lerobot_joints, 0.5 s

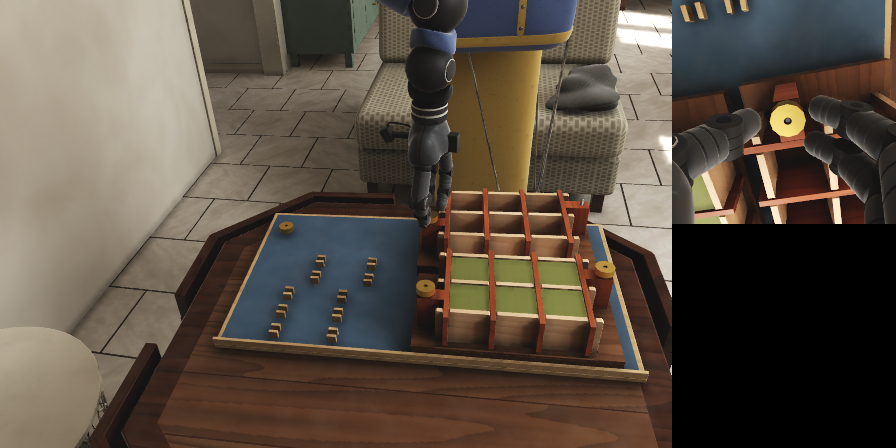R joints 107 27 -121 92 -67 14 -11, 840 -166 881, 0 0 -100, -96 27 0, 35, tips 0 -30 177, 15 28 178, -15 28 178. Torso joints 652. Camera 1769 -151 1493, -81 -17 -57, -14 99 -8
{"j1.pos": 107.3, "j2.pos": 27.5, "j3.pos": -120.7, "j4.pos": 91.8, "j5.pos": -67.1, "j6.pos": 14.2, "j7.pos": -11.3, "grip.pos": 23, "thumb_x.pos": 0.0, "thumb_y.pos": -29.7, "thumb_z.pos": 176.9, "index_x.pos": 15.2, "index_y.pos": 28.5, "index_z.pos": 178.3, "middle_x.pos": -15.2, "middle_y.pos": 27.9, "middle_z.pos": 177.8, "t1.pos": 652.2}

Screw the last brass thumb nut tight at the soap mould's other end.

{"j1.pos": 110.3, "j2.pos": 35.2, "j3.pos": -123.1, "j4.pos": 96.1, "j5.pos": -67.3, "j6.pos": 13.8, "j7.pos": -13.0, "grip.pos": 23, "thumb_x.pos": 0.0, "thumb_y.pos": -29.6, "thumb_z.pos": 176.9, "index_x.pos": 15.2, "index_y.pos": 28.3, "index_z.pos": 178.4, "middle_x.pos": -15.2, "middle_y.pos": 28.0, "middle_z.pos": 177.8, "t1.pos": 652.9}
